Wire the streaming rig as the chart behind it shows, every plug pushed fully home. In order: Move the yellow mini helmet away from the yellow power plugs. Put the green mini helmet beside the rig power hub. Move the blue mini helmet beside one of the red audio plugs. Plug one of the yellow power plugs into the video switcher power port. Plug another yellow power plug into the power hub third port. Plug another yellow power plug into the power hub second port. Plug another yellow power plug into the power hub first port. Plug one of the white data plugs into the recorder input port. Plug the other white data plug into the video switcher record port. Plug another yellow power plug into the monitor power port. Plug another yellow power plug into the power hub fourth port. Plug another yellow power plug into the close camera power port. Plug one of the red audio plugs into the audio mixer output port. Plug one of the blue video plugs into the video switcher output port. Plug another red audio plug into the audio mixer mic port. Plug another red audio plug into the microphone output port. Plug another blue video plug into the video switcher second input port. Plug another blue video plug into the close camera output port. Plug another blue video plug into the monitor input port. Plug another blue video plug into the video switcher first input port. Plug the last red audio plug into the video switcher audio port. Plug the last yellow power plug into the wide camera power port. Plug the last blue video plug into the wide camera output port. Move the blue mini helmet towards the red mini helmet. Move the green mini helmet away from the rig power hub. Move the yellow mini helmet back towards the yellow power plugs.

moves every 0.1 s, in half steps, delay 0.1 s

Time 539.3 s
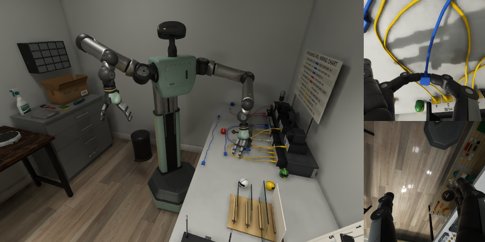C528 R409605463500600500600500508126t500425645i523574647m500574647r477574647e363514520 L603681488514596474580505560015t500519628i523397629m500486631r477401632e618581571

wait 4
L507470503
L514440502500496500500
L518422502499482498500e508460501
L520416500499470498500
L530412501499464498500
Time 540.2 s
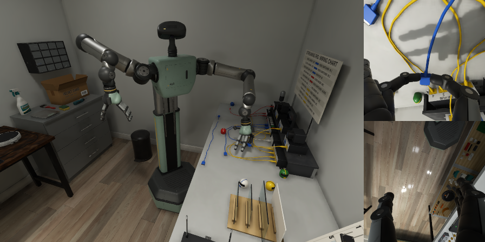C528 R409605463500600500600500508126t500425645i523574647m500574647r477574647e363514520 L605671488516595474576505564015t500519628i523397628m500486631r477400632e620576572

L541418505500462497500e502454489
L561444510500460497500e501454492
L581468513500462497500
L594488514500470497500
L601500511500478497500
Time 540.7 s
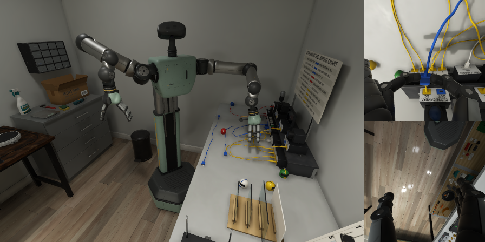C528 R408605463500600500600500508126t500425645i523574647m500574647r477574647e363514520 L620653489525595481549504587015t500519628i523397628m500486631r477400632e621566572

L602514508499486498500
L593526502500492500500
L570542499
L548552495
L531546495
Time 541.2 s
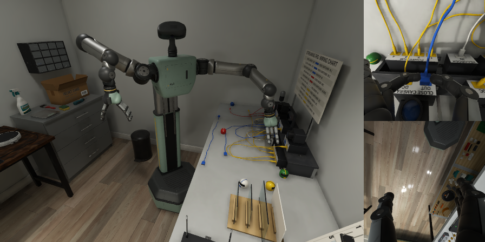C528 R409605463500600500600500508126t500425645i523574647m500574647r477574647e363514520 L646659490528595485538503592015t500519628i523397628m500486631r477400632e620568571

L520532498
L509516499499500498500
hold
L500496503
hold
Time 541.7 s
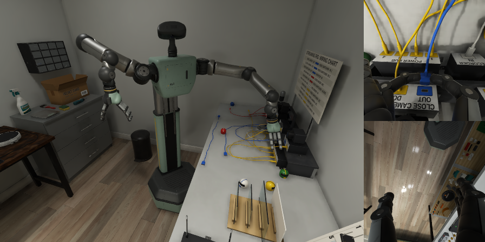C528 R409605463500600500600500508126t500425645i523574647m500574647r477574647e363514521 L651667488528595485538503592015t500519628i523397628m500486631r477400632e619572569

hold
hold
L504498499498500497500
L509496499498502494500
L514496499
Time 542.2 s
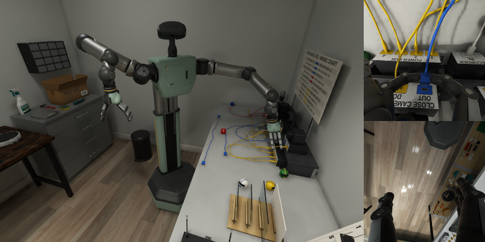C528 R409605463500600500600500508126t500425645i523574647m500574647r477574647e363514520 L652666488530594484538503592015t500519628i523397628m500486631r477400632e619572569

L516496496
L514498495
L510500497
L507498500
L506498501
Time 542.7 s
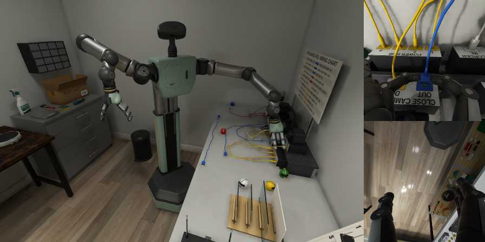C528 R409605463500600500600500508126t500425645i523574647m500574647r477574647e363514520 L655666487531594484539503592015t500519628i523397628m500486631r477400632e619572568

L506498501
L506498501
L506498501
L507498500
L510498500
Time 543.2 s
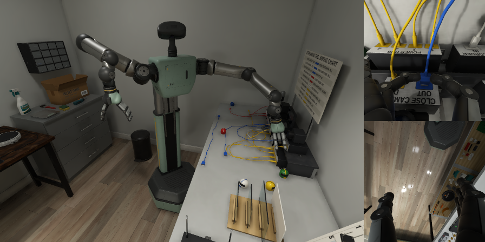C528 R409605463500600500600500508126t500425645i523574647m500574647r477574647e363514521 L657666487531594484539503592015t500519628i523397628m500486631r477400632e619573567

L510498500
L513498501
L513498501
hold
hold
L508500501
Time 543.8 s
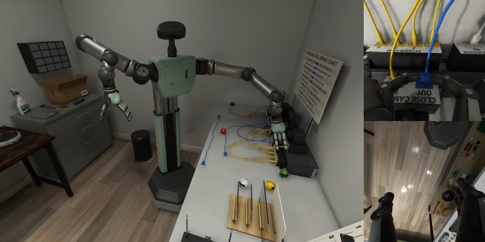C528 R408605463500600500600500508126t500425645i523574647m500574647r477574647e363514520 L658666486531594484539503592015t500519628i523397628m500486630r477400632e618573566

L506498501
hold
hold
hold
L508498501499498498500
L511498502499496498500
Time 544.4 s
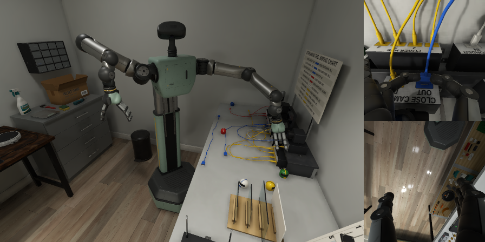C528 R408605463500600500600500508126t500425645i523574647m500574647r477574647e363514520 L658666486531594484539503592015t500519628i523397628m500486630r477400632e618573566

L516498501
L517500500
L517500500
L518500502
hold
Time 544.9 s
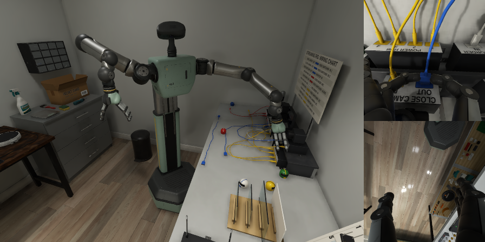C528 R408605463500600500600500508126t500425645i523574647m500574647r477574647e363514520 L658666486531594484538503592015t500519628i523397628m500486630r477400632e618573565

hold
L505498504
L501498504
hold
L502498503
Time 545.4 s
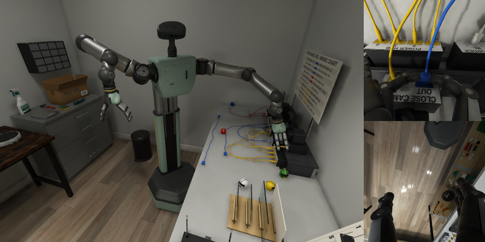C528 R408605463500600500600500508126t500425645i523574647m500574647r477574647e363514520 L659666486532593484538503593015t500519628i523397628m500486630r477400631e618573565

L502498503
hold
Lt500492496m500514492r500496497
L500498503t500497499m500505498r500499499
L498496501t500501500m500500501r500501500
Lm500499500r500501501
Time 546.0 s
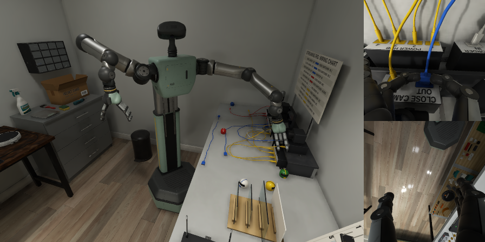C528 R409605463500600500600500508126t500425645i523574647m500574647r477574647e363514520 L659666486532594484538503593015t500519628i523397628m500486631r477398630e618573565

Lt500501500r500503503
Lt500501499m500500499
L497498502t500503499m500498499r500501500
L491500504501500504500t500504499m500497499
L484502504501498512500t500504500
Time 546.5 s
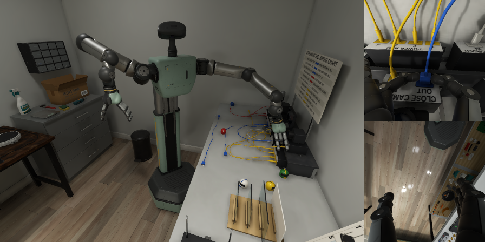C528 R409605463500600500600500508126t500425645i523574647m500574647r477574647e363514521 L659666486532594484537503593020t500522628i523397628m500484631r477402633e618573566

L481502504502496513500t500501500m500496500r500496497
L481502504501496512500t500499501i500501501
L488504504500498507500t500498501r500496497
L496504505t500498501r500496496
L500502503r500496497
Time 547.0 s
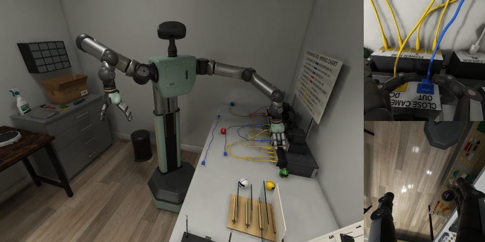C528 R409605463500600500600500508126t500425645i523574647m500574647r477574647e363514521 L654667486523596486535505594026t500524628i523397629m500480630r477401632e618573564

hold
hold
hold
Lt500497500m500503500
Lt500495500m500505500
hold
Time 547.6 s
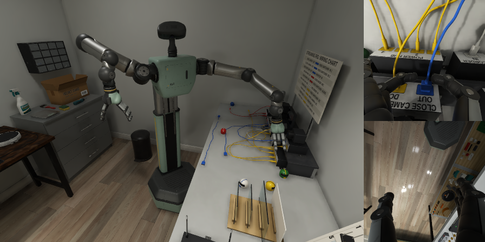C528 R409605463500600500600500508126t500425645i523574647m500574647r477574647e363514521 L654668487523596486535505594023t500521629i523397629m500480630r477398629e618574564

Lt500496500m500505500
Lm500505500
Lt500497500m500505500
Lt500497500m500505500
Lt500496500m500505500
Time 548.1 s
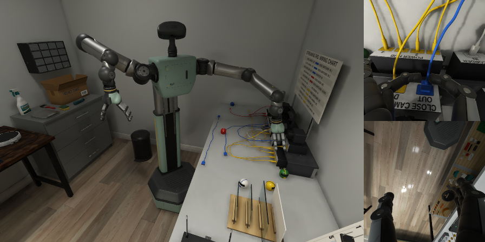C528 R409605463500600500600500508126t500425645i523574647m500574647r477574647e363514521 L654668487523596486535505594011t500517629i523397629m500488631r477398629e618574564

Lt500496500m500505500
Lt500496500m500505500
Lt500496500m500505500
Lt500498498m500503498
Lt500494496i500505504m500510494r500504504
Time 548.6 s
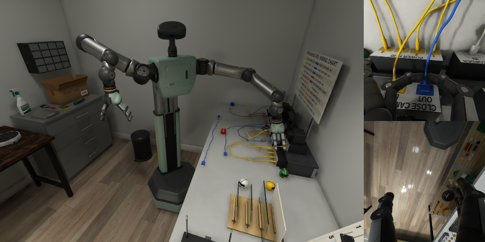C528 R409605463500600500600500508126t500425645i523574647m500574647r477574647e363514521 L654668487523596486535505594002t500513630i523397629m500493631r477398629e618574564

Lt500489493i500506505m500516489r500506505
Lt500488493i500506505m500517488r500506505
Li500506505m500517488r500506505
L501498502i500506505r500506505
L506498501t500491494i500507505m500515490r500507505
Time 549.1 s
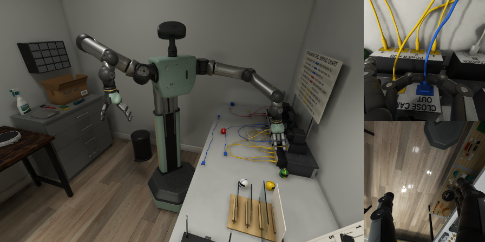C528 R409605463500600500600500508126t500425645i523574647m500574647r477574647e363514521 L654668487523596486535505594000t500511628i523405635m500494630r477404635e618574564

L510498500t500492495i500507504m500513492r500506504
L514498499t500491495i500507504m500515491
L519498499t500490494i500507504m500516489r500504503
L526498499t500489493i500507504m500518488r500505503
L528496497t500488493i500507504m500519487r500504502
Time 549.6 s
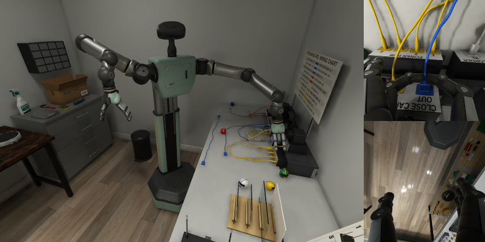C528 R408605463500600500600500508126t500425645i523574647m500574647r477574647e363514520 L655668487523596486535505593000t500511628i523415642m500494630r477412640e617574563

Lr500500499
L520496498i500504502r500501500
L515496497r500504502
Lr500506503
L515494497
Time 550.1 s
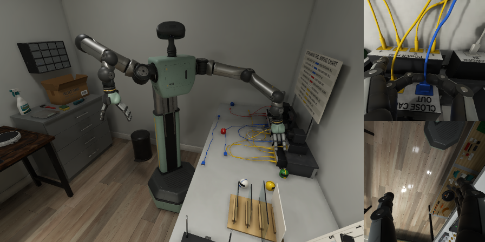C528 R408605463500600500600500508126t500425645i523574647m500574647r477574647e363514520 L655668487523596486535505593000t500511628i523421645m500494629r477417643e617574563

hold
L515494497i500501500r500503501
hold
L510496497t500490494i500498499m500516489r500499500
L504496499500500500500t500497498i500488494m500505496r500489494
L500494500t500506500i500482490m500492500r500486492
L497490500t500509501i500486492m500487501r500483490
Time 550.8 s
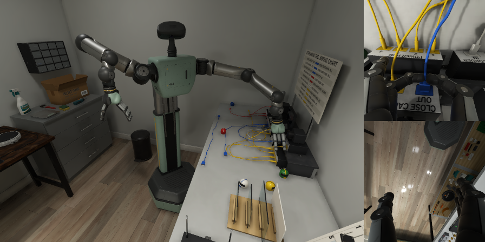C528 R408605463500600500600500508126t500425645i523574647m500574647r477574647e364514520 L655668487523596486535505593000t500512628i523419644m500494629r477419644e617574563

L496492501t500509501i500487491m500486501r500484489
L497496502t500508501i500491493m500491501
L498500504t500505501i500493494m500497501r500494495
Lt500501500i500496496
Lt500499500i500498498
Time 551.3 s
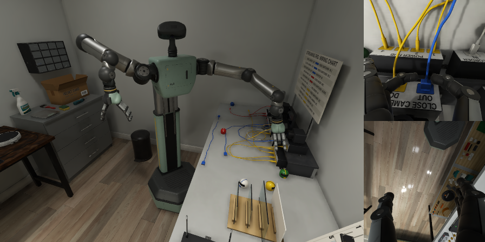C528 R409605463500600500600500508126t500425645i523574647m500574647r477574647e363514521 L655667486523596486535505593023t500522629i523400631m500481630r477399630e617574564

Lt500498500i500497497
Li500497498
Lt500496500i500497497m500504500
Lt500495500m500505500
Lm500505500
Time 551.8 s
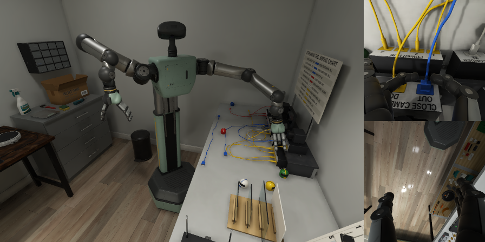C528 R409605463500600500600500508126t500425645i523574647m500574647r477574647e363514521 L655668486523596486535505593019t500519629i523399630m500483631r477398630e617574564

Lt500496500m500506500
Lt500497500m500505500
Lt500497500m500506500
Lt500496500m500506500
Lt500501500m500506500
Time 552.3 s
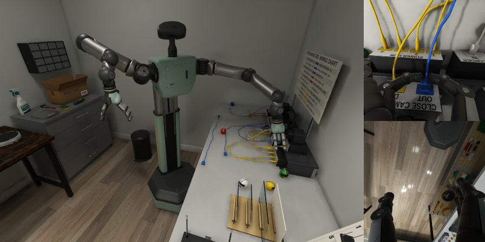C528 R409605463500600500600500508126t500425645i523574647m500574647r477574647e363514521 L655668487523596486535505593007t500515629i523398629m500490631r477398630e617574564

Lm500506500
Lt500500499m500501499
Lt500494497i500502502m500507495r500501501
Lt500490496i500506505m500511492r500505504
Lt500492497m500509494r500508506
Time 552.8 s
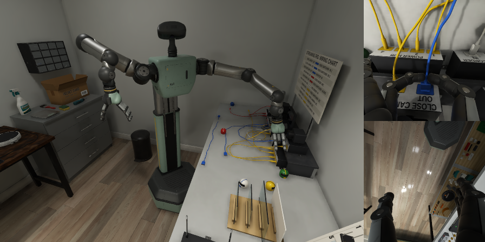C528 R409605463500600500600500508126t500425645i523574647m500574647r477574647e363514521 L655668486523596486535505593001t500514629i523398630m500495630r477398630e617574564

Li500506505
L500498500i500506505m500510494r500506505
L504498499t500493497i500507505r500507504
L507498500t500493496i500507505m500511493r500507504
L513498501t500492496i500507504m500513492r500507504
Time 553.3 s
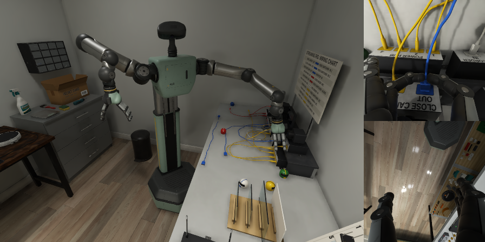C528 R408605463500600500600500508126t500425645i523574647m500574647r477574647e363514521 L655668487523596486536505593000t500513629i523408638m500495630r477410639e617574564

L519498499t500491495i500507504m500515491r500507504
L525498497t500490494i500507504m500516489r500507504
L526496499t500489494i500507504m500518488r500507504
L526496499497498500500t500488493i500506503m500519487r500506503
L522496496
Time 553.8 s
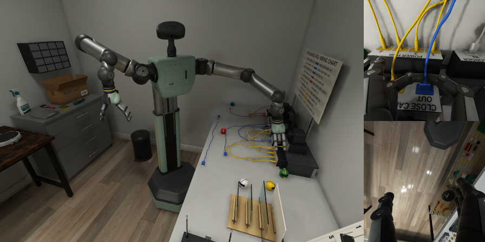C528 R408605463500600500600500508126t500425645i523574647m500574647r477574647e363514520 L656668487523596487536505593000t500512628i523418643m500495630r477419644e616574562

L516496498
L513496498i500502501
hold
hold
hold
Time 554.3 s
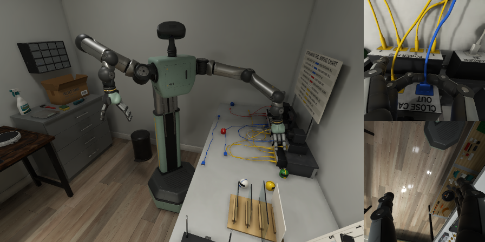C528 R408605463500600500600500508126t500425645i523574647m500574647r477574647e364514520 L656668487523596486535505593000t500512627i523422645m500495630r477422645e617574563

L509496499t500491495i500498499m500516490r500498499
L503496500500500500500t500499499i500488494m500502496r500488494
Lt500509502i500486492m500487500r500480488
Lt500513501i500479486m500481501r500482488
L501496502t500514502m500480502r500485489
L498492504t500513501m500489501
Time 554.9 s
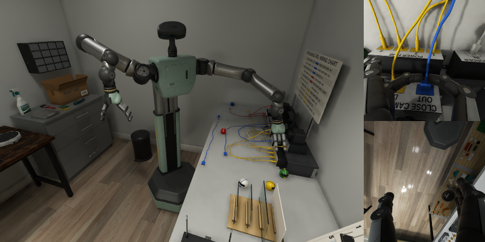C528 R409605463500600500600500508126t500425645i523574647m500574647r477574647e364514520 L655668486523596486535505593013t500517628i523408638m500486629r477406636e617574563

L490472507t500508501i500496496m500496500
L480450510t500502500
L456440517500502500500t500499500i500498498m500501500e514466529
L432444522i500496496
L414456520500504500500t500498500i500496496
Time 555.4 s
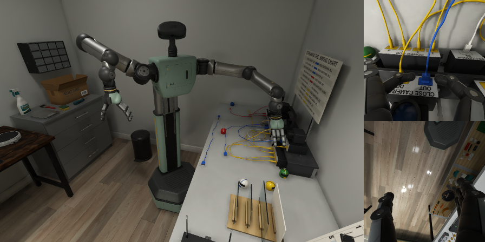C528 R409605463500600500600500508126t500425645i523574647m500574647r477574647e363514521 L651659488523596486536505593034t500528629i523401632m500476630r477398629e620569569

L401470512501510502500i500496496
L397482505501518502500e502478503
L398492499502528503500e500480497
L404496497504542505500e499492496
L408496495504552505500e499496496
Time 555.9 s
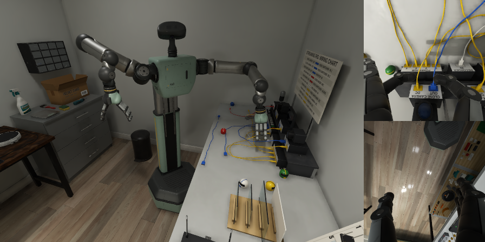C528 R409605463500600500600500508126t500425645i523574647m500574647r477574647e363514520 L624652491521596483548505587032t500526629i523400632m500476630r477398629e621564574

L412498497504554505500e497496490
L412498494504554505500
L412498494504554505500
L412500494502556503500
L415506495504556502500
